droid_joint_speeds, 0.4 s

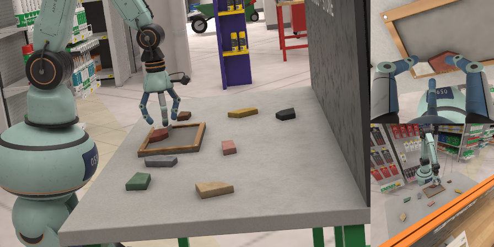R joints 3 7 138 1 26 130, 297 -20 57, 1 -1 -100, -69 -73 0, 63, tips 0 -40 146, 33 19 146, -35 20 147. Torso joints 255. Base. Camera 621 -1813 485, -14 96 -24, 99 11 -13

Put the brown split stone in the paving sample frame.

[-0.82, 0.14, -0.23, -0.26, 0.11, 0.29, 0.55, 0.000, -0.001, -0.002, 0.001, -0.001, -0.001, 0.001, 0.001, -0.001, 0.000, 0.000, 0.000, 0.000]
